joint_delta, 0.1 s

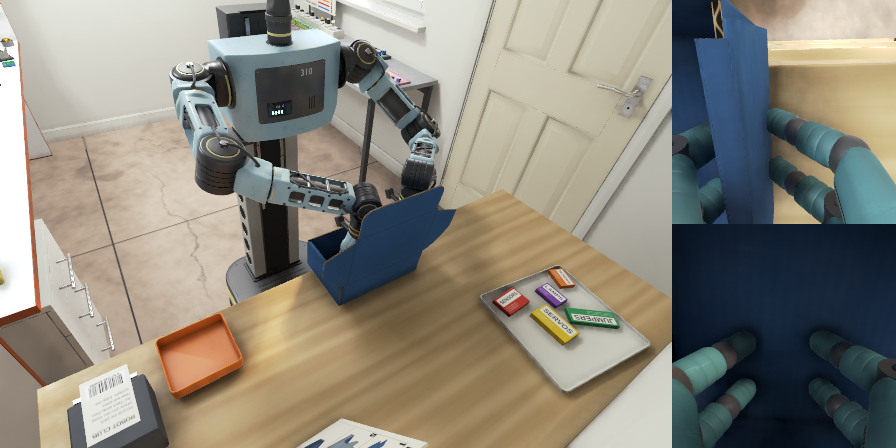R joints 81 13 -102 76 84 -75 -31, 491 -19 798, 0 0 -100, -9 100 0, 34, tips 18 -26 131, 19 25 131, -19 26 131, -19 -28 131. L joints 44 31 -53 97 53 -101 -42, 468 143 806, -1 -1 -100, 3 100 -1, 3, tips 19 -6 128, 19 -25 130, -19 -24 130, -19 -5 127. Torso joints 660. Base. Camera 981 -432 1513, -62 43 -66, 53 85 5

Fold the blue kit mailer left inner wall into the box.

R493496496493497506499505t500501500i500507501m500506501r500501500 L494509499530477520513497t500491494i500513496m500515495r500485490 B500500500
